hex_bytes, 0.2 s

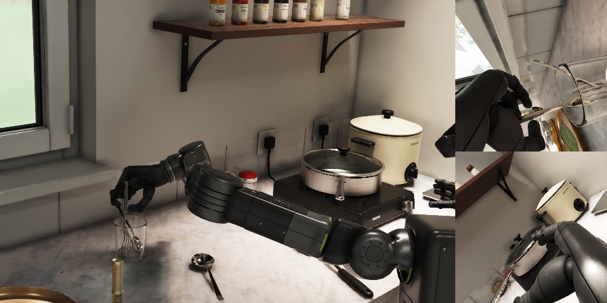R 572 566 1565, -92 -3 38, 38 -18 91, 96, tips 15 -12 123, 21 106 124, 4 106 125, -13 107 122, -28 104 102. L -220 600 1436, -39 50 -77, 91 6 -42, 10, tips 18 -28 107, 18 -63 108, 7 -43 69, -10 -40 60, -22 -40 54. Camera 740, 2 29 96, 100 -6 0

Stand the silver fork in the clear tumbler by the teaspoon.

800800800800800800000800800800800800800800800800800800800800800800800800800800800800E438008008008008008008008018338008008007F47F67FF
